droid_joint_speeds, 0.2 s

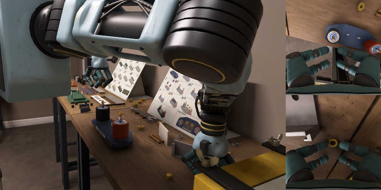R joints 74 88 -101 118 -104 66 -66, 353 -388 -3, 0 0 -100, 14 -99 0, 23, tips 19 -20 109, 19 20 109, -19 20 109, -19 -19 109. L joints 103 42 -97 133 -82 85 1, 320 96 167, 0 0 -100, 2 -100 0, 16, tips 19 16 109, 19 -16 109, -19 -16 109, -19 16 109. Torso joints 735. Base. Camera -129 -654 334, 66 72 -21, 74 -67 3

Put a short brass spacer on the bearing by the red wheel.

[0.00, 0.00, 0.00, 0.00, 0.00, 0.00, 0.00, 0.84, 0.000, 0.025, -0.001, 0.000, -0.024, 0.001, 0.000, -0.025, 0.000, 0.000, 0.025, 0.000, 0.00, 0.00, 0.00, 0.00, 0.00, 0.00, 0.00, 0.86, 0.000, 0.000, 0.000, 0.000, 0.000, 0.000, 0.000, 0.000, 0.000, 0.000, 0.000, 0.000, 0.000, 0.000, 0.000, 0.00]
